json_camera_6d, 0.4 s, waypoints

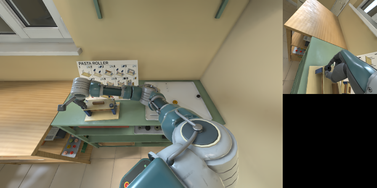R -358 76 578, 1 64 77, -91 -31 27, 9, tips 15 30 124, 15 64 125, 7 43 67, -9 40 59, -21 40 54. Base. Head -39 50. Camera 618, 0 -64 -77
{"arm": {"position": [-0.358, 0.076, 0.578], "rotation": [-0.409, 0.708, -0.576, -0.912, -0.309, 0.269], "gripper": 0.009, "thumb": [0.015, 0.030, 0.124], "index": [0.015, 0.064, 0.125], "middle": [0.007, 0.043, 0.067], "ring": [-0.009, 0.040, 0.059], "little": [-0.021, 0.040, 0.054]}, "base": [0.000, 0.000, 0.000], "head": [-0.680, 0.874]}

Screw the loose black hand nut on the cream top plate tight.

{"arm": {"position": [-0.359, 0.075, 0.577], "rotation": [-0.874, 0.384, -0.299, -0.487, -0.678, 0.551], "gripper": 0.000, "thumb": [0.017, 0.042, 0.121], "index": [0.017, 0.049, 0.121], "middle": [0.007, 0.044, 0.063], "ring": [-0.010, 0.041, 0.057], "little": [-0.021, 0.041, 0.052]}, "base": [0.000, 0.000, 0.000], "head": [-0.679, 0.874]}
